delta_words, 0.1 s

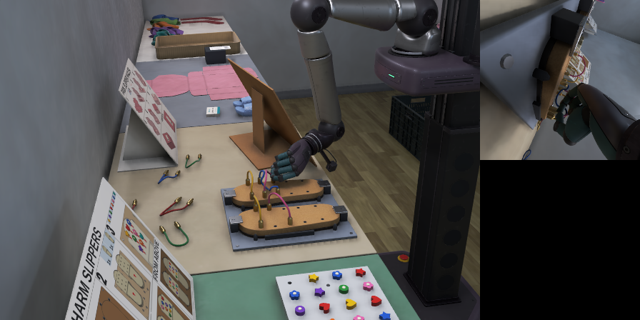R 53 633 1270, -93 36 1, -2 -1 -100, 0, tips 17 39 107, 19 52 108, 7 45 63, -10 43 56, -22 42 51. Base. Camera 689, -2 42 91, 100 4 0

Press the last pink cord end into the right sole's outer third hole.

R right 1 down 4 away 1 tipaway 0t503519487i504481486m500500500r500500500l501500500 B500500500
